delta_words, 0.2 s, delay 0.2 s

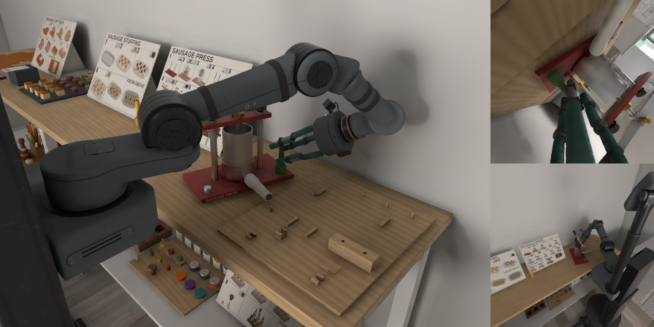R 95 464 937, -73 51 45, -54 -4 -84, 36. Base. Camera 546, 0 47 88, 100 0 0

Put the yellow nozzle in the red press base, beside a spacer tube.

R right 32 up 43 near 20 tipaway 0 open 7 B500500500
